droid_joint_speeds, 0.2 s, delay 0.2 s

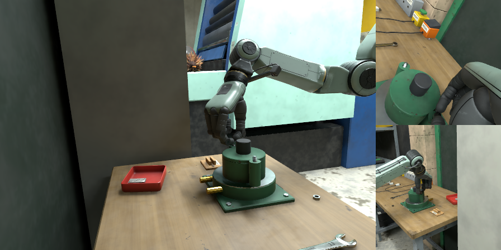R joints 7 26 84 28 -85 -37, 697 35 917, -6 9 -99, 81 58 0, 0, tips 22 41 128, 24 68 131, 8 52 83, -13 49 75. Torso joints 693. Camera 896 643 1110, -14 -97 -21, -99 15 -5

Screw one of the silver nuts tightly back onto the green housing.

[-0.28, -0.21, 0.32, -0.93, 0.22, 1.46, 1.00, 0.000, 0.000, 0.000, 0.000, 0.000, 0.000, 0.000, 0.000, -0.006, 0.000, 0.003, -0.005, 0.000]
